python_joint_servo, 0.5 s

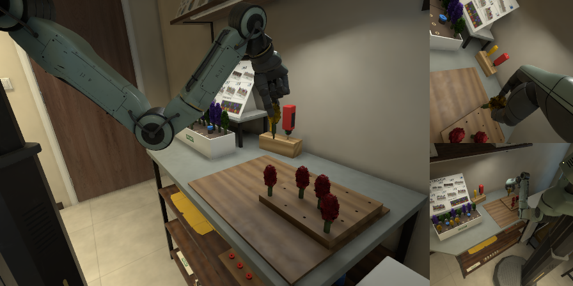R joints 75 35 105 27 -109 -49, 328 -554 288, -6 -21 -98, 97 -24 0, 22, tips 20 27 149, 20 81 150, 8 54 76, -13 52 68. Torso joints 693. Base. Camera -368 -574 446, 89 27 -35, 26 -96 -8
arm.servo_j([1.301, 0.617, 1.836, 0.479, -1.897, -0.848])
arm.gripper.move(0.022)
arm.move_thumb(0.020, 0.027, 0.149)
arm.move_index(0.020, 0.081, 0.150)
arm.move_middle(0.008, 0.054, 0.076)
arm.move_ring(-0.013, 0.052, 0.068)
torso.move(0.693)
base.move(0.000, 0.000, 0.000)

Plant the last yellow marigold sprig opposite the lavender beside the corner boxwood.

arm.servo_j([0.992, 0.480, 2.051, 0.242, -1.888, -0.560])
arm.gripper.move(0.006)
arm.move_thumb(0.021, 0.041, 0.146)
arm.move_index(0.022, 0.068, 0.147)
arm.move_middle(0.008, 0.053, 0.076)
